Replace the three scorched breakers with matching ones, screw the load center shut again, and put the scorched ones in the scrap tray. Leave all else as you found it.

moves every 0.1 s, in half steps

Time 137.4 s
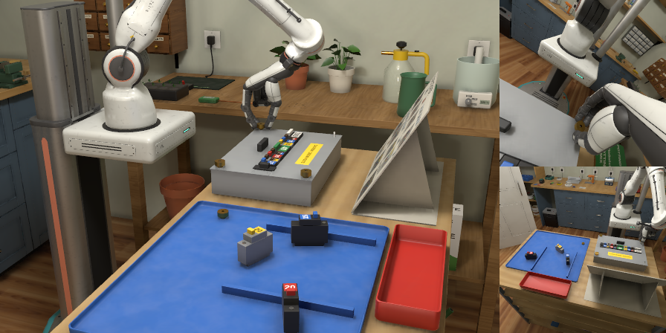C521 R507627667500600500410500543019t522546676i534586678m509587677r486557592l470556582e455504659

R499498498500438500500t500505498r500500496l501501496
R499498498500408500500t500506499i499496499m500497499r500500496l501501496
R499498498500400500500t500508498i500495499r500500496
R499498498499398498500t500509498m500496499r500501496l500501497
R499498498497398500500t501510497i499495498m500495498r500501496l500501497
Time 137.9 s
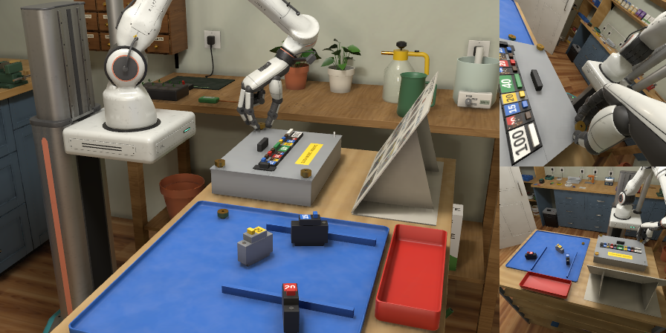C521 R507627667500600502406501466018t521547676i534585678m509587678r486557586l470557577e453503667

R500498497497400500500i499495498r499501496l500501497
R499498496497400500500t502512497i499494498m500494498r499501496l500501497
R499498496499400498500
R499498496499398498500r500502498l500501498
R500498497499400498500
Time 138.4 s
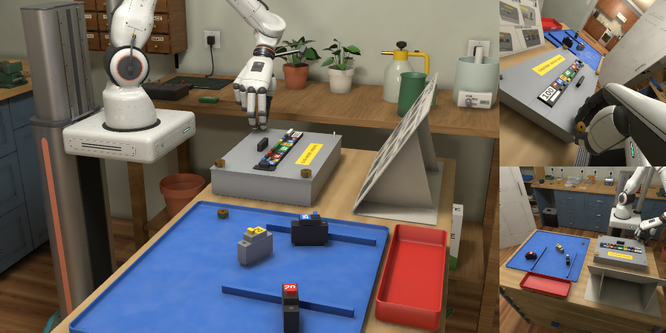C521 R507627667500600501475501403018t520545676i533583677m509585677r486558581l469559573e437496670

R500498497499400498500
R499498496499424498500t501507499i500499500m500498500
R499498496499462496500t500501500i500501500m500501500r500499500l500500501
Rt499499500i500501500
Ri500502500m500502500
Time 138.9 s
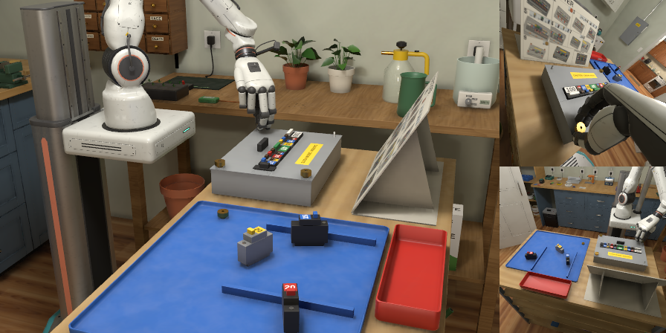C521 R508627667500600500531500405021t521543677i534584677m509586678r486559580l469559573e423492665

R499500496500526500500t500499499i500503500m500503500
R499500496500566500500t500499499i500503500m500504500
R499500498500594500500t501494499i500509500m500508500r500500504l501498503
R500500500500602500500t501493499i500509500r500499505l500499505
R500500500501602502500t501496500m500505500l501499505
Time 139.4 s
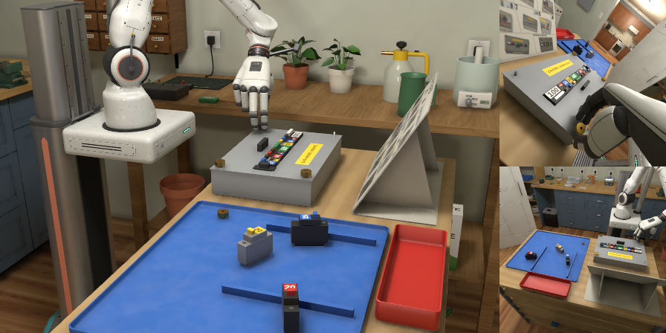C521 R508626667502600500472500404035t521537676i534592677m509594678r486558584l469557576e437496670

R499502498501602502500r500499508l502497505
R499500498501602502500t500502501i500501501l502497505
R497500500501600502500r500500506l501498504
R497500500503602500500
R497500500503602500500r499500502l500500502
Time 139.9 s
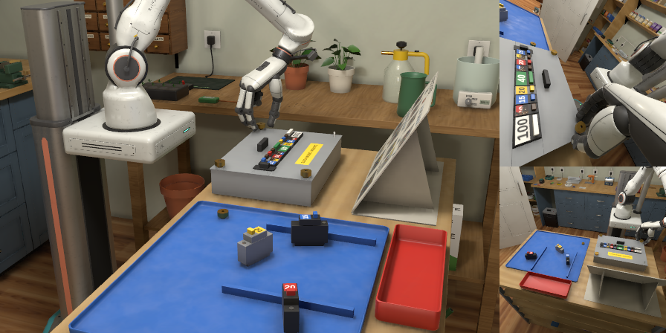C521 R507627667501600499406500467037t521537677i534596678m509595678r486557592l470555583e453503668

R499498498503600500500l500501502
R497498500503600500500
R499498498503580500500t500506500i500493500m500495501r500500501
R499496498504544499500t500512500i500488500m500490501
R498496501504516499500i500492500m500489500
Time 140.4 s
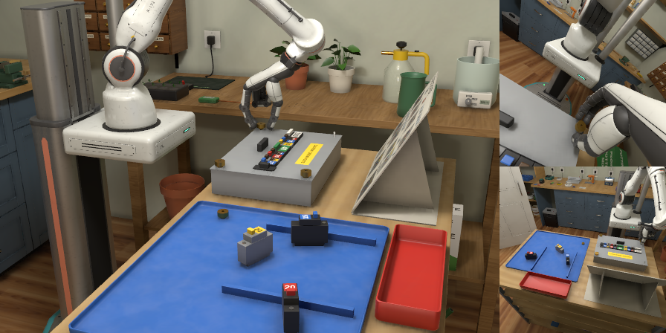C521 R508627667500600499408500540026t521543677i534590679m509591679r486557594l470556585e455504659

R498496501502508499500t500505499i500497499m500498499r500500499
R497498500t501507497i499497498m500498498r500501496l500500497
Rt501511496i499494498m500496497r500500496l501500496
Rr500500496l501501496
Rt501511497r500500496l501501496
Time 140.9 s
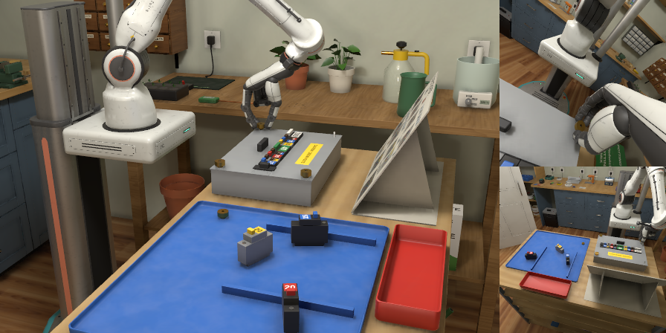C521 R508627667500600500410500543019t522547676i534586678m509587677r486557590l470556581e455504659

Ri499494498r500500496
R499496498500496500500r500501496l501501497
R499494498500490500500r500501496l500501497
R497494500500464500500
R497494500502428499500r500501496l500501497
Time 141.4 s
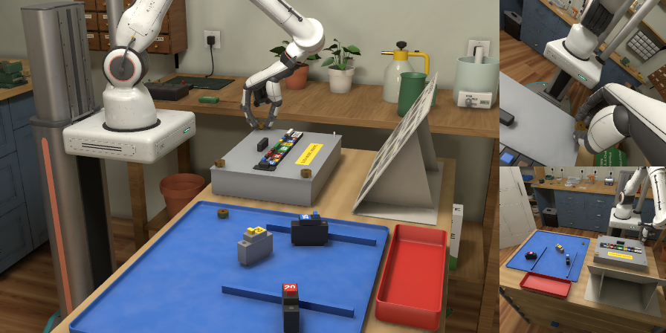C521 R508627667500600500405500531018t522547676i534586678m509587677r486558584l470558576e455504660

R499494498500404500500
R499494498497396500500r500501497l500501497
R499496498497394500500t501511497r499502498l500501498
R497496497499396498500
R499496496499396498500
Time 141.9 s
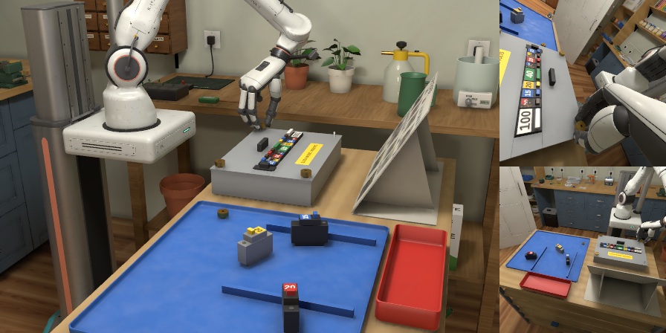C521 R508627667500600501420501440018t521547676i534586678m509587677r486560580l469559572e449501670

R497496497497398500500
R497498497497396500500
R499498496497398500500
R499498496499398498500
R499498496499398498500t504513496i499497499r500501499
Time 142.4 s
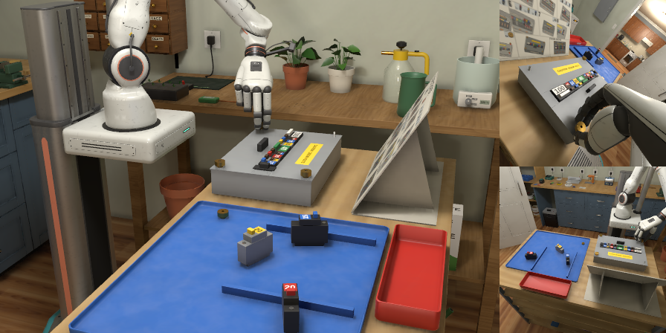C521 R508627667499600501507501400018t520546676i533584677m509586677r486560580l469559572e429494668

R499494496500422497500
R499486496500464497500t504513497i500498500
R501478494t502513497
R501476494
R499482496i499495498
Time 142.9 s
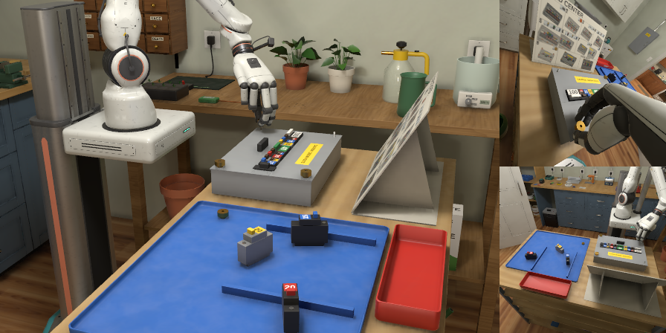C521 R507623667500600500542500409018t522547676i534586678m509587677r486561579l469559572e417492663

R499492498
hold
hold
hold
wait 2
R500498497
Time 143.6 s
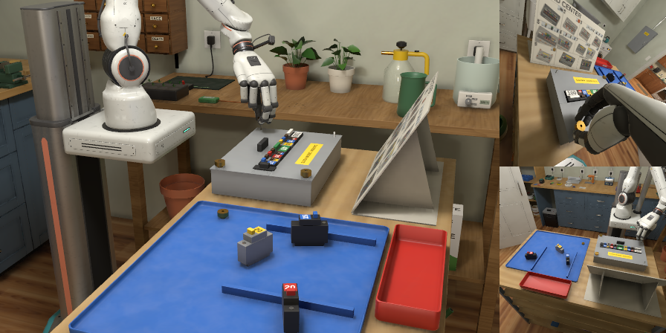C521 R507622667500600500541500409018t522548676i534586678m509587677r486561579l469559572e416492662

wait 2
R499500498
hold
R497496497
R498480491
R497466481500502500500
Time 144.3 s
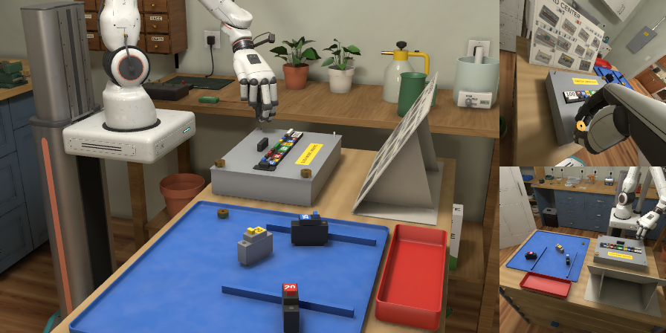C521 R508619666500600500541500409018t522548676i534586678m509587677r486561579l469559572e415492662

R496470451500506500500
R493484420500508500500
R489494400500510500500
R488496392499512498500
R487498388497514500500
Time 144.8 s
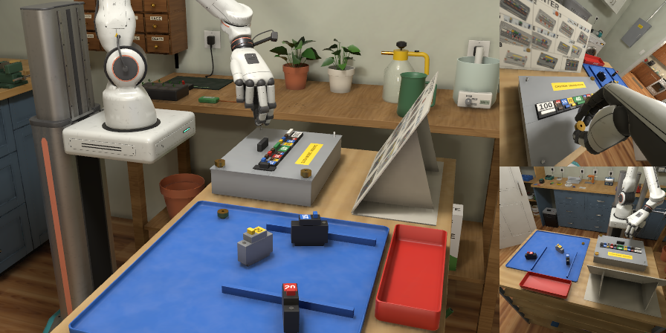C521 R506616642500600502533502406018t522548676i534586678m509587677r486561579l469559572e407491659

R489500390497514500500
R491500390496512498500
R490498391496512498500
R490498391496514498500
R490498388494514499500
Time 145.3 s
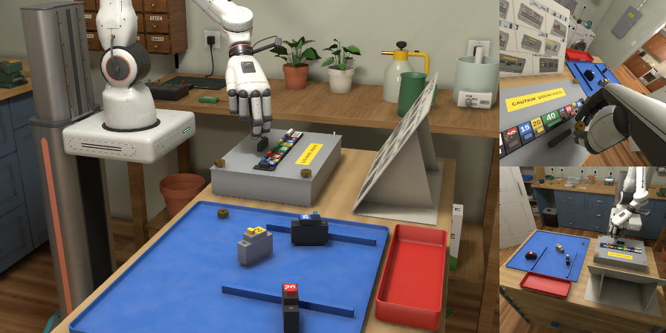C521 R503616612500600502521502402018t522548676i534586678m509587677r486561579l469559572e408491660

R490500388496514501500
R490500388497514500500
R489500390496512498500
R489498390494512499500
R490498391494514499500
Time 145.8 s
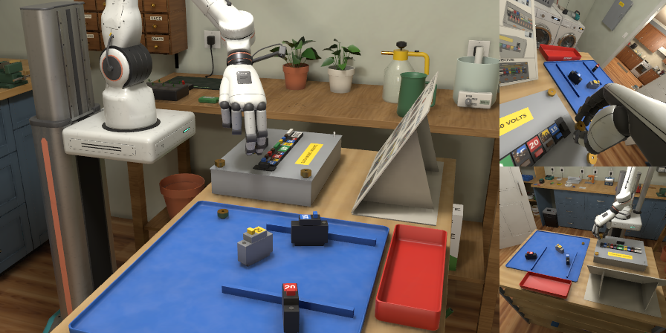C521 R500616582500600502510502401018t522548676i534586678m509587677r486561579l469559572e417492656

R491498390494514499500
R491498390496512501500
R491502390496512501500
R491514396496512498500
R493532407496512498500
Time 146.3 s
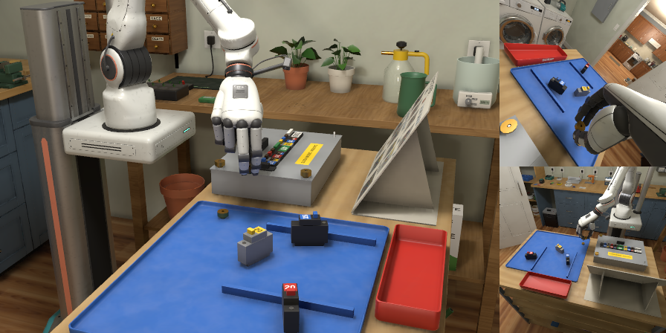C521 R498619553500600502499502400018t522548676i534586678m509587677r486561579l469559572e428495644

R494556437496508501500
R496574467496504501500
R498584488
R499584498
R500564503
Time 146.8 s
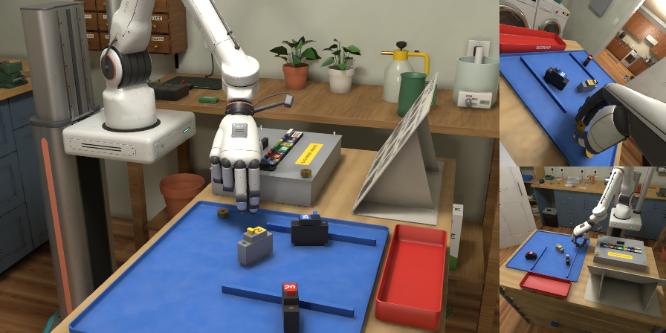C521 R497639546499600501496501400018t522548676i534586678m509587677r486561579l469559572e439501631

R501544504t500509498i499496499m500497500
R501528504t500503499i500499500m500499500
R500520503t500499500i500501500m500501500
R498510501t501498500i500501500m500501499
Rt501498500i500502500m500502500
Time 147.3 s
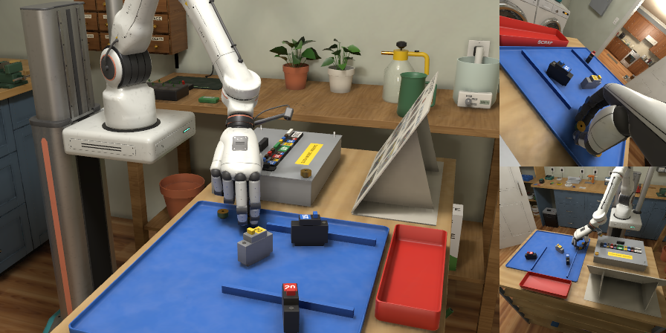C521 R498645546500600500496500400021t521546676i534587678m509589677r486561579l469559572e443504628

Rt501498500i500503500m500503500
Rt501493500i500507500m500506500r500499502l500499502
Rt500488500i500511500m500507500r500496504
Rt500487500i500512500r500497509l501497507
Rt500489501i500510501r500499506l501499504
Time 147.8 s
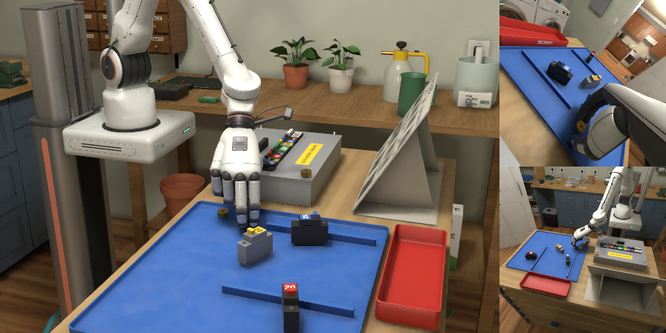C521 R498645546500600500496500400039t521536676i534596677m509596678r486557584l469558575e443504628

R500498503r500500504l501498508
R500482503t500499500i500505500r500500507l501499507
R498460501t500508499i500498500m500498500r500500505l501499504
R498434501t501514498i499494499m499495499r500501499l501501498
R498418501t500501500i500499500m500501500r500500502l500500501
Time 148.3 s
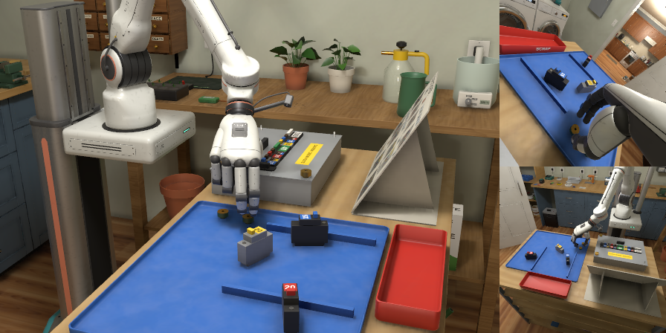C521 R498635546500600500496500400034t522540675i533598678m509594677r486558590l470556582e439501631

R500412500i500501500m500502500
R503416503500506500500t499495502i500499501m500503501r500500503l500500502
R519430513500528500500t500499501r500500501l501500501
R535450526501552502500i500497500
R547476534501568502500
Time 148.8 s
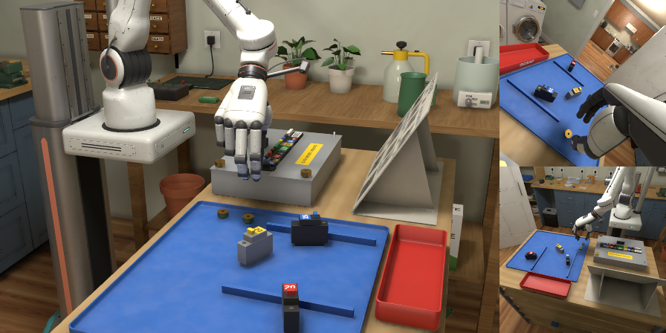C521 R503616550501600499469500405040t521536677i533597678m509597678r486557594l470556585e436498638

R555492538501578502500
R557500541503584503500
R559502542504586502500
R560504544503588500500
R560504544501588502500
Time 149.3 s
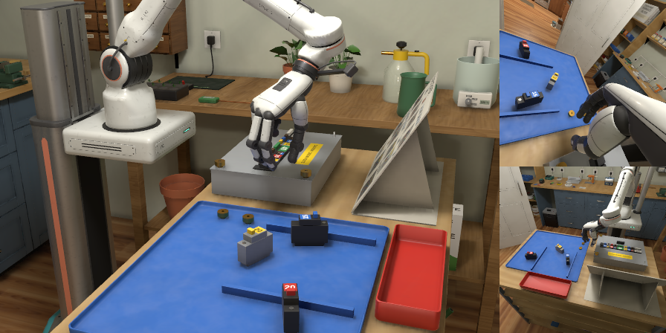C521 R518616561501600499410500456040t521536677i533597678m509597678r486557594l470556585e459512630

R558502545503586500500
R555504540503582500500
R548508536503580500500
R541518531503578497500
R527524519503562497500
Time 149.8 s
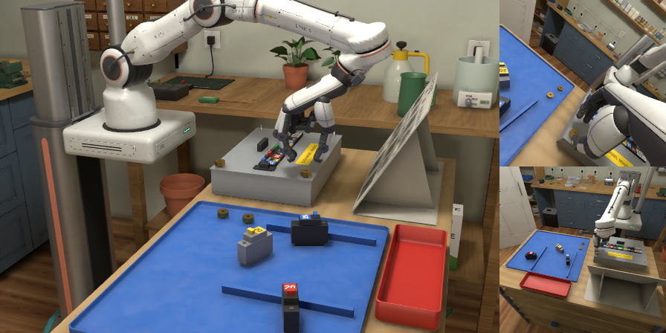C521 R532618571500600499405500530040t521536677i533597678m509597678r486557594l470556585e477537620

R509524508502544499500
R501516502502524499500
hold
hold
R498500501
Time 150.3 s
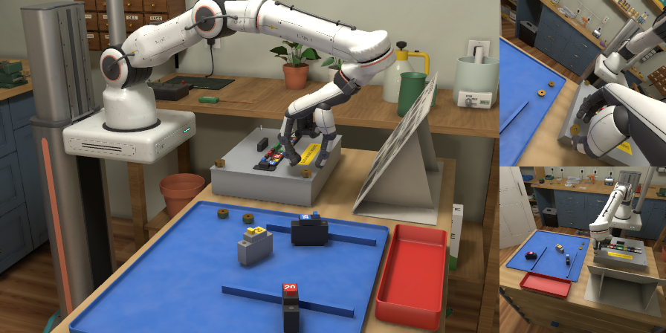C521 R532621571500600500410500544040t521536677i533597678m509597678r486557594l470556585e478543616

hold
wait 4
R497498503
hold
R497498503
R497498503
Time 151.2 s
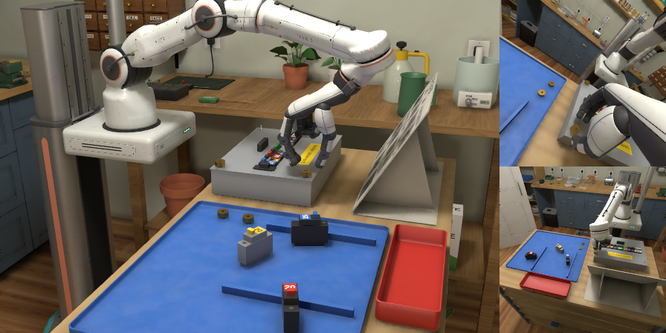C521 R532621571500600500410500543040t521536677i533597678m509597678r486557594l470556585e478543616

hold
hold
hold
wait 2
R497510503t500502500m500499500
R497520503499500498500t500506499i500498500m500497499r500500498l500500498
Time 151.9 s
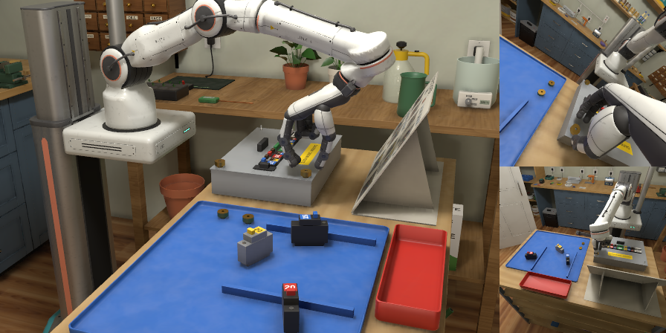C521 R532623572500600500410500543039t522537677i533597678m509596678r486557594l470556585e478543616

R498526501t500502500m500498500r499500500l500500499
R498524501t500504499m500498500r500500499
R497522500t500498500m500501500r500500501l500500501
R497514500
R497506500m500501500
